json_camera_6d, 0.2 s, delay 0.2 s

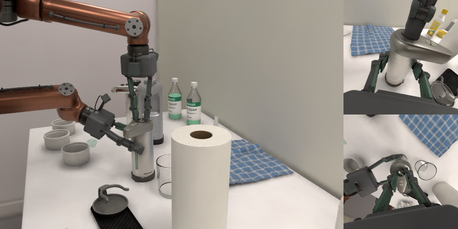R -96 -4 994, 1 95 32, 97 7 -24, 24. L -98 93 1026, 90 44 -6, -21 31 -93, 68. Camera 531, -1 -95 -32
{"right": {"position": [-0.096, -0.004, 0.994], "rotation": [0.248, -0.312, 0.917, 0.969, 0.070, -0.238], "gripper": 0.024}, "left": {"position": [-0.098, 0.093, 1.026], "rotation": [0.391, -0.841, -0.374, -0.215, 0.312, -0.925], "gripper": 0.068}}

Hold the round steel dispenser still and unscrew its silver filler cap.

{"right": {"position": [-0.096, -0.008, 0.992], "rotation": [0.121, -0.311, 0.943, 0.993, 0.030, -0.117], "gripper": 0.043}, "left": {"position": [-0.097, 0.093, 1.027], "rotation": [0.393, -0.840, -0.374, -0.216, 0.311, -0.925], "gripper": 0.059}}
